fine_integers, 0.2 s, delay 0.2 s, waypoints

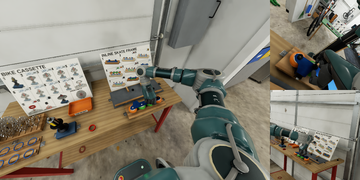R 424 -272 50, 0 0 -100, -100 -3 0, 14, tips 18 26 106, 18 67 107, 6 44 74, -10 40 66, -21 39 60. Base. Head -23 48. Camera 126 -35 576, 62 -26 -74, -39 -92 0
42408,-27194,5009,-22503,21914,-51,1414,1760,2632,10634,1754,6735,10745,646,4357,7397,-1008,4027,6628,-2100,3866,5976,0,0,0,-3957,8349

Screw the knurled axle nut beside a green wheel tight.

42433,-27089,4989,-22172,22251,-12,724,1760,3132,10634,1754,6235,10745,647,4359,7408,-1015,4034,6624,-2067,3858,5981,-7,-15,6,-3935,8347
